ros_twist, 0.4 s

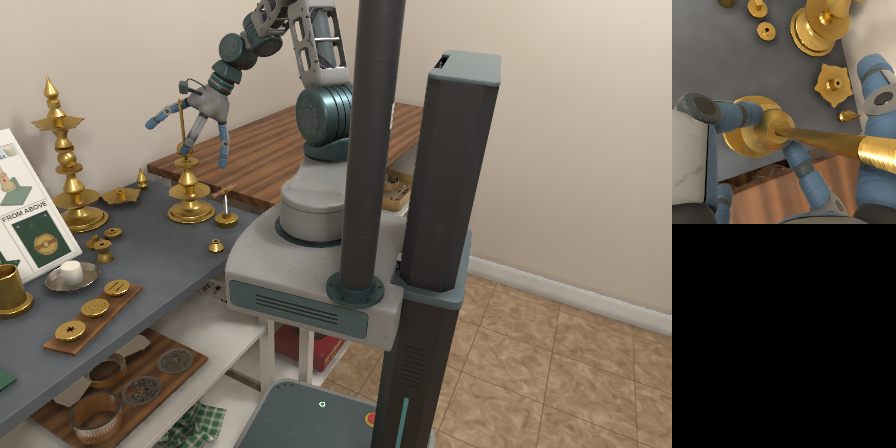R 493 -243 149, 43 30 -85, 44 -89 -9, 33, tips 0 -40 157, 97 0 156, 0 12 156, -98 0 155. Base. Camera -184 729 579, 24 -84 -49, -95 -30 6

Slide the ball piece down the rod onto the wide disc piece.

twist: {linear: {x: 0.001, y: 0.000, z: -0.027}, angular: {x: 0.00, y: 0.00, z: 0.00}}
gripper: {position: 0.018}
thumb: {thumb_x: 0.000, thumb_y: 0.000, thumb_z: 0.000}
index: {index_x: 0.000, index_y: 0.000, index_z: 0.000}
middle: {middle_x: 0.000, middle_y: 0.000, middle_z: 0.000}
ring: {ring_x: 0.000, ring_y: 0.000, ring_z: 0.000}
cmd_vel: {linear: {x: 0.000, y: 0.000}, angular: {z: 0.000}}
